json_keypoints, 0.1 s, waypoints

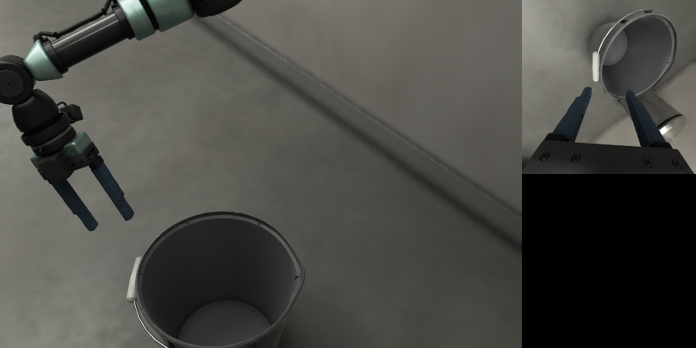R 236 420 384, -42 -17 -89, -58 -71 40, 58. Camera -311 536 974, 57 -43 -70, -61 -79 0
{"arm": {"points": [286.1, 440.0, 491.4, 258.4, 447.6, 368.6, 213.4, 392.2, 400.1]}}

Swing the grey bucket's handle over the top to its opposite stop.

{"arm": {"points": [286.0, 440.0, 462.1, 258.2, 447.7, 339.3, 213.2, 392.2, 370.8]}}
